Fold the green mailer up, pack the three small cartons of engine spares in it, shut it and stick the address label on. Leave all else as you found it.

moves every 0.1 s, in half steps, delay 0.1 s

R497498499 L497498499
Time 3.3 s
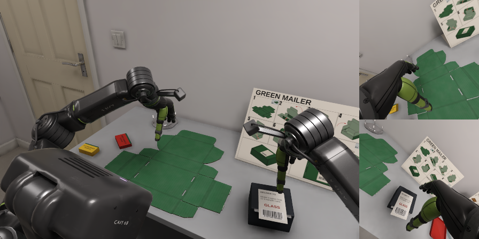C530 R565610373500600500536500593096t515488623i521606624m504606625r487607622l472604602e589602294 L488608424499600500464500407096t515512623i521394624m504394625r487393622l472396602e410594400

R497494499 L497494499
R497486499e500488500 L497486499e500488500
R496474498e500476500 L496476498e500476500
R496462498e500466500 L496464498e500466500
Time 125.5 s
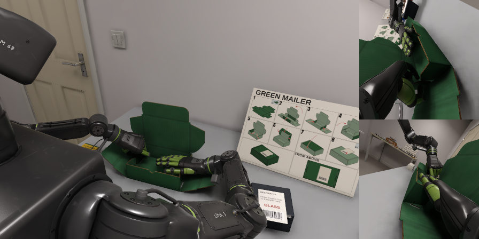C530 R497666425451587504420454538030t556604574i527644597m504653602r483645598l460623585e534620345 L460657451515589543403504525010t517471606i518436608m507456567r490460559l478460554e358612419

L493468488498498505500r500499504
Rt501499501 L488446484l500500502
Rt500499501 L489432481497500499500m499500502r500500502
L480430489488504495500r500500502l500500501
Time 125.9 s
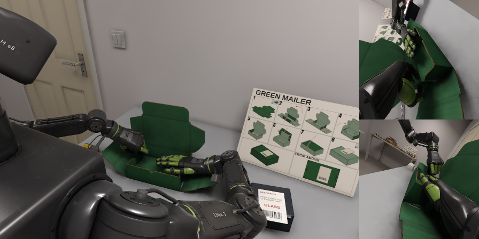C530 R497666425452587504420454538030t554604575i527644597m504653602r483645598l460623585e534620345 L458649449512590543403502524007t518469606i518437608m507456573r490459564l479461559e355608420

Rt500500501 L461434499476510491500r500501501
L441436510463514484500e451472486
L426434519451516479500r500501501e457488481
Rt501499501 L418434521444518474500e470496483
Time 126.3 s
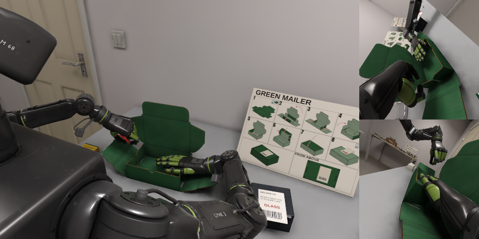C530 R497666424452587504420454538030t555604575i527644597m504653602r483645598l460623585e534620345 L448635448523595522406516529007t518469606i518437608m506456574r490460566l478461559e346602418

R500522496t502499501 L416434522443520473500
L437448519458516478500
L471474510480508489500
Rt501499501
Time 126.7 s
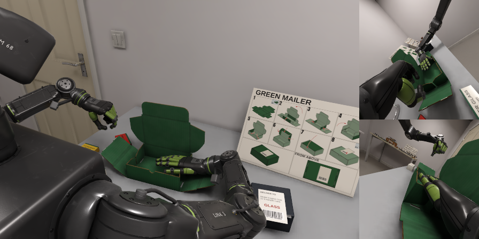C530 R497666425451587504420454538031t559603574i527644597m504653602r483645598l460623585e534620345 L433623451539591487414541531007t518469606i518437608m506456574r490460566l478461559e344602416

Rt500500501
hold
L503500501
Rt498500501
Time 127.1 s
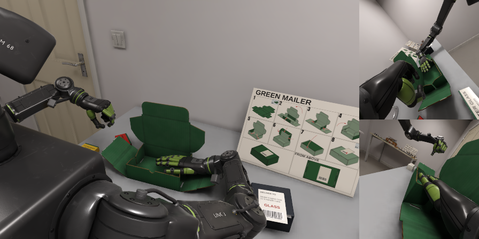C530 R497666425451587504420454538030t557603574i527644597m504653602r483645598l460623585e534620345 L433623451539591485414541531007t518469606i518437608m506456574r490460566l478461559e344602416

Rt498500501 L505502502
Rt498500501
hold
Rt499500501
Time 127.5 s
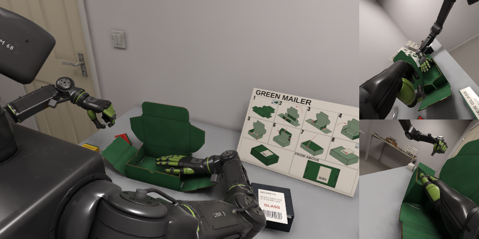C530 R497666425452587504420454538029t554604574i527644597m504653602r483645598l460623585e534620345 L433623452539591485414541531007t518469606i518437608m506456574r490460566l478461559e345602417

hold
hold
Rt501499501 Lt500502504i499497505m500500503
Lt500513513i498485514m500498518r500503509l501501504
Lt500526518i500469517m498477541r498490538l501501523
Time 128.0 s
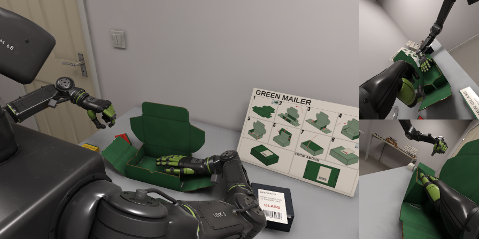C530 R497666425451587504420454538030t555604574i527644597m504653602r483645598l460623585e534620345 L433623452539591485414541531009t518470608i517435611m506456576r490460566l478461559e345602417

Lt499537513i502467511m498454545r497457554l498479545
Lt500529505i504476502m499441531r497439545l491445542
Lt498517499i504489499m500462511r499446519l492439522
Lt498508498i502493498m500478501r501473502l495459501
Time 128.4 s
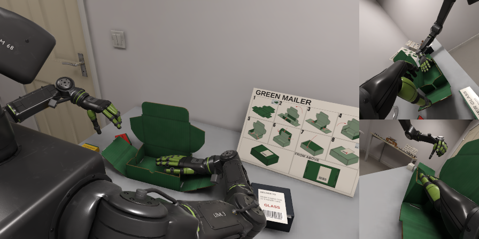C530 R497666425451587504420454538030t555604574i527644597m504653602r483645598l460623585e534620345 L433624452539591485414541531089t517507625i519399625m504407625r487415624l474428609e345602417

Rt501499501 Lt498504499i501496499r500486498l501484495
Lm500495500l501491495
Ll500493496
L500500500t500489501i500516501m500512500r500510499l500510504
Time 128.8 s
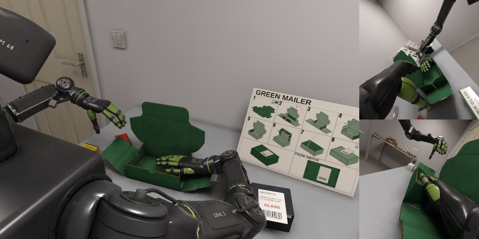C530 R497666425452587504420454538030t555604574i527644597m504653602r483645598l460623585e534620345 L433623452539591485414541531096t515512623i521394624m504394625r487394622l473399604e345602417

L497504502499500498500m500512500l500511505
L492506502498500497500t500486501i500514501m500512500r500511499l500511504
L492508502498500497500t500488500i500512500m500512500r500512500l499512501
L494508501498502497500t500487500i500513500m500512500r500513500
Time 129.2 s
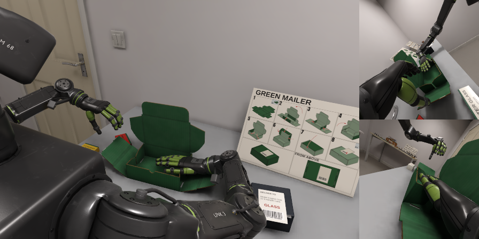C530 R497666425452587504420454538030t555604574i527644597m504653602r483645598l460623585e534620345 L432625452540590485415543530076t515499624i521410625m504407625r487406621l473412610e344603416

L494506501500502496500t500487500m500512500r500513500
L494506501500500496500t500488500m500512500r500512500l500500499
L492508502498500497500t500496500i500505500m500505500r500505500l500502500
L494508501498500497500t500497500m500505500r500505500
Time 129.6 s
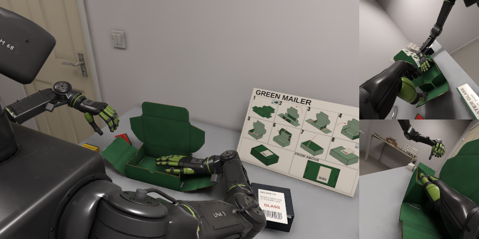C530 R497666425452587504420454538030t555604574i527644597m504653602r483645598l460623585e534620345 L430627453543589483417547530045t515483624i521423625m504423625r487423621l472421609e343604415

L495508503498500497500t500501500i501500500m500501500
Rt501500500 L495506503498500497500t500491499i500503500m500504500
L494506501498500497500t500497500i500501500m500502500
L494506501500500496500t500490498i500506499m500503499
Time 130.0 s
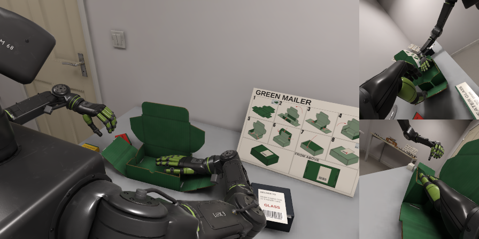C530 R497666425452587504420454538030t557604574i527644597m504653602r483645598l460623585e534620345 L428628453546587482418549530040t515480624i521426625m504425625r488425621l472423610e343605414

Rt500499501 L494508501t500502500i500499500m500499500
L489512504498500497500m500499500
Rt499499501 L481520506497500490500
Rt500499501 L476536507497500490500
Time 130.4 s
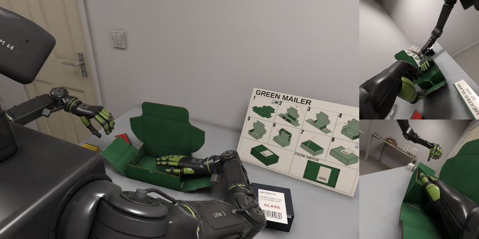C530 R497666425451587504420454538030t555604574i527644597m504653602r483645598l460623585e534620345 L426631454549585482420552529039t515480624i521426625m504426625r488425621l472423610e342606413

Rt500500501 L474554508498500492500
L476558507
Rt500500501 L482552505499500498500e505512497
Rt500499501 L490544503
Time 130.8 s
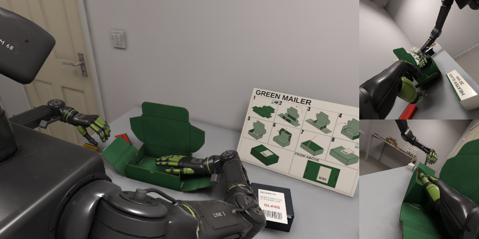C530 R497666425452587504420454538030t556604574i527644597m504653602r483645598l460623585e534620345 L420643456554582480423557528040t515481624i521426625m504425625r488425621l472423610e343611411

Rt501499501 L496542500
L507534496
Rt501499501 L521520493
L537500488
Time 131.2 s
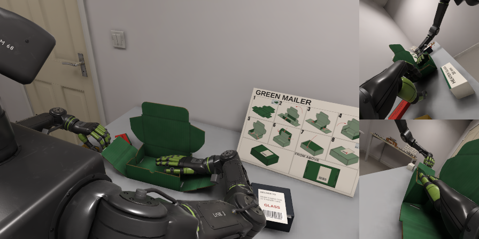C530 R497666425452587503420454538030t557604574i527644597m504653602r483645598l460623585e534620345 L420650456554582480423557528040t515481624i521426625m504425625r488425621l472423610e344613410

L546478483
Rt499499501 L557470479
L562468479m500495502
Rt499500501 L565476477
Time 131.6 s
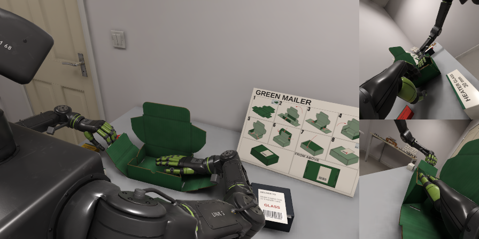C530 R497666425451587503420454538030t555604574i527644597m504653602r483645598l460623585e533620346 L430643452555581480424558528040t515481624i521426625m504426625r488425621l472423610e346614411

Rt500500501 L565482477e516500512
Rt500500501 L564490475e519502512
Rt499500501 L567496476e525508511
R501522493 L561502477t500501500i500499500m499499500r500499500l500499500e526510509
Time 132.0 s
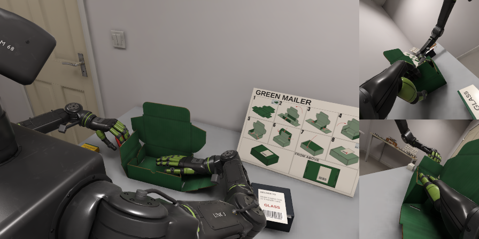C530 R497666425451587503420454538030t556604575i527644597m504653602r483645598l460623585e534620346 L443641447554582480423557528040t515481624i521426625m504425626r488425621l472423610e348614413

Rt499500501 L551508480
Rt499500501 L539514484
Rt500500501 L529518490
L523520492502500503500t500503500i500496500m500496500r500498500l500498500
